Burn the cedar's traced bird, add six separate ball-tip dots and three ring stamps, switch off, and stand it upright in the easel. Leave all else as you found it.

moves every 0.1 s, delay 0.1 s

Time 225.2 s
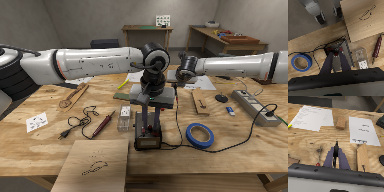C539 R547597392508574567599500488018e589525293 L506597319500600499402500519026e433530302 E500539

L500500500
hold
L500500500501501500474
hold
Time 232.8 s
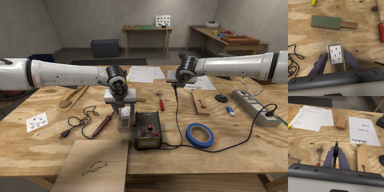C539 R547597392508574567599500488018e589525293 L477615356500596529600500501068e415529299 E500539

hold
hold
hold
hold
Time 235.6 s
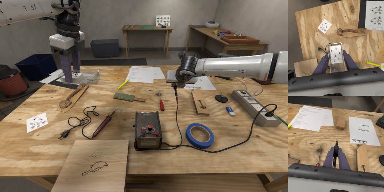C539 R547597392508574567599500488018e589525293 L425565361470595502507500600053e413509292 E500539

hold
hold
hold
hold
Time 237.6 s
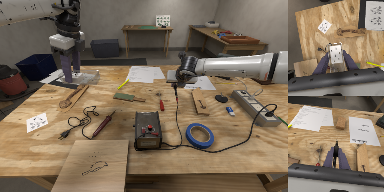C539 R547597392508574567599500488018e589525293 L425565361470595502508500600053e413509292 E500539

hold
hold
hold
hold
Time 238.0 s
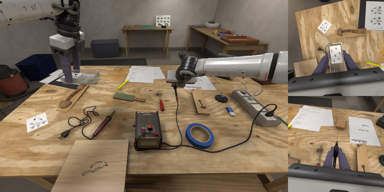C539 R547597392508574567599500488018e589525293 L425565361470595502508500600053e413509292 E500539

hold
hold
hold
hold
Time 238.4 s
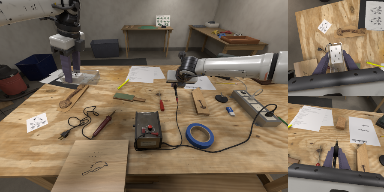C539 R547597392508574567599500488018e589525293 L425565361470595502508500600053e413509292 E500539

hold
hold
hold
hold
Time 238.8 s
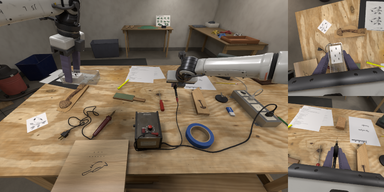C539 R547597392508574567599500488018e589525293 L425565361470595502508500600053e413509292 E500539

hold
hold
hold
hold
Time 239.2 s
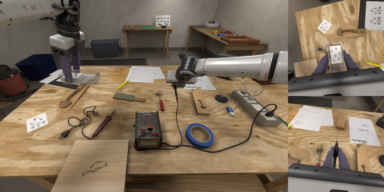C539 R547597392508574567599500488018e589525293 L425565361470595502508500600053e413509292 E500539

hold
hold
hold
hold
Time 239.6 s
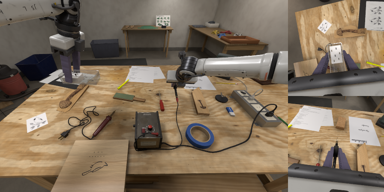C539 R547597392508574567599500488018e589525293 L425565361470595502508500600053e413509292 E500539

hold
hold
hold
hold
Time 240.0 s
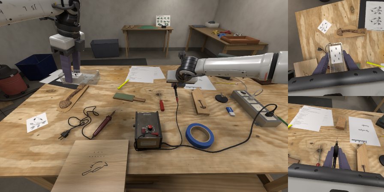C539 R547597392508574567599500488018e589525293 L425565361470595502508500600053e413509292 E500539

hold
hold
hold
hold
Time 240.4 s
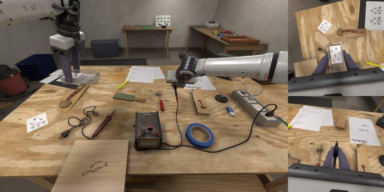C539 R547597392508574567599500488018e589525293 L425565361470595502508500600053e413509292 E500539

hold
hold
hold
hold
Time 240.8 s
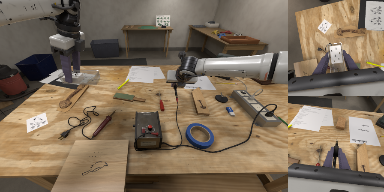C539 R547597392508574567599500488018e589525293 L425565361470595502508500600053e413509292 E500539

hold
hold
hold
hold
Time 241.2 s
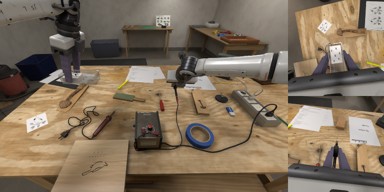C539 R547597392508574567599500488018e589525293 L425565361470595502508500600053e413509292 E500539

hold
hold
hold
hold
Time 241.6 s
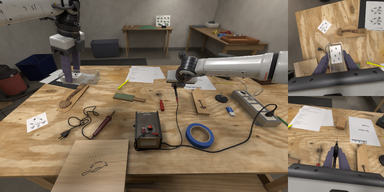C539 R547597392508574567599500488018e589525293 L425565361470595502508500600053e413509292 E500539

hold
hold
hold
hold
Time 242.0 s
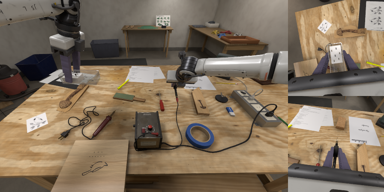C539 R547597392508574567599500488018e589525293 L425565361470595502508500600053e413509292 E500539

hold
hold
hold
hold
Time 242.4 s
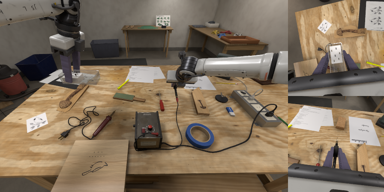C539 R547597392508574567599500488018e589525293 L425565361470595502508500600053e413509292 E500539

R500515500
R500530500
R500537500
R501535500
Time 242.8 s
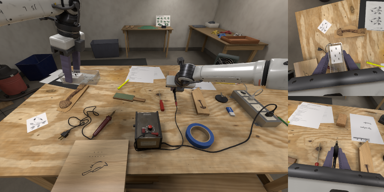C539 R547608392508574567599500488018e588531295 L425565361470595502508500600053e413509292 E500539

R500528500
R500520500
R500510499
hold
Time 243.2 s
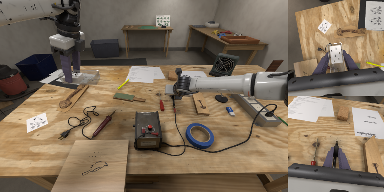C539 R547617392508574567599500488018e587537296 L425565361470595502508500600053e413509292 E500539

hold
hold
R500500500500500500518
hold
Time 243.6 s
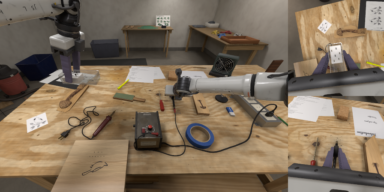C539 R547617392508574567599500488018e587536296 L425565361470595502508500600053e413509292 E500539

hold
hold
hold
hold
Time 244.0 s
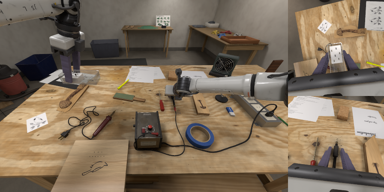C539 R547617392508574567599500488036e587536296 L425565361470595502508500600053e413509292 E500539

hold
hold
R500498500
R499486496
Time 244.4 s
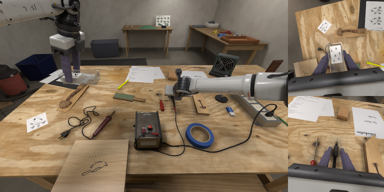C539 R547617392508574567599500488036e587536295 L425565361470595502508500600053e413509292 E500539

R497471491500500501500e507478495
R492460486500499505500
R486456482500497509500
R476458480499494516500
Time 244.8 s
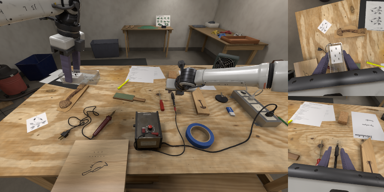C539 R542598385498574568599510491036e593527291 L425565361470596502508500600053e413509292 E500539

R467462480498491523500
R462466479498490527500
R460467478497489528500e524505485
R460470477496489528500e519508488
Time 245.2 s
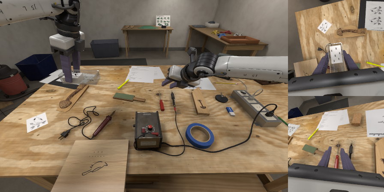C539 R527585377465569563590543503036e605526284 L425565361470596502508500600053e413509292 E500539

R460472477495489528500
R461476476493488527500
R462477476493487526500
R462480476492487526500
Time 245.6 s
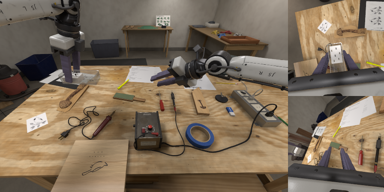C539 R510574367430552549564576511036e610535281 L425565361470595502508500600053e413509292 E500539

R463483475491487526500
R464486474491485525500
R465488474490485524500
R466490474490484523500
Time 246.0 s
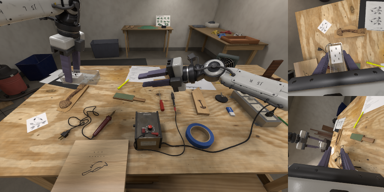C539 R494567356407526526529595509036e606555283 L425565361470595502508500600053e413509292 E500539

R469493476491485521500
R475496480492487517500
R481497485494490512500
R490498492497495507500
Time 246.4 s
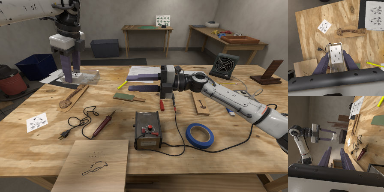C539 R483565348400502505502600501036e596569285 L425565361470595502508500600053e413509292 E500539

R497500497499498502500
hold
hold
B499500499
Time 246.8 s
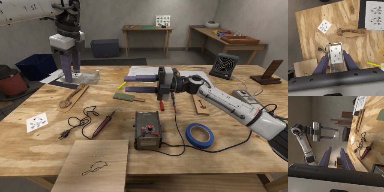C539 R482565347400500503500600500036e595571285 L425565361470595502508500600053e413509292 E500539

B493500492
B482500479
L501498499 B469501464
R502498498 L502497498 B458502451
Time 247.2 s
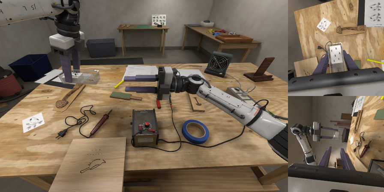C539 R482565347400500503500600500036e595570285 L425566361471596502508500600053e414509291 E500539

R502499498500501500500 L502498499 B450503441
B444503434
B441504430
R500499499 B441504430
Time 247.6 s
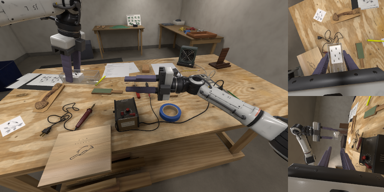C539 R482565347400500504500600499036e595570285 L425565362470595502508500600053e414509292 E500539

L500500500 B445504434
B451503441
L499501501 B460502451
B470501464
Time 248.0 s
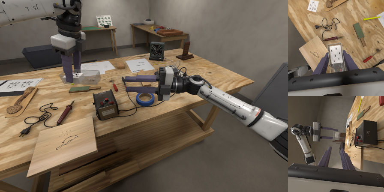C539 R482565347400500504500600500036e595571286 L425565362470595503508500600053e414509293 E500539

R498501501 L498501501 B482500479
B492500495
R497501502 L498502501 B489500511
R498501501500499500500 B475500526
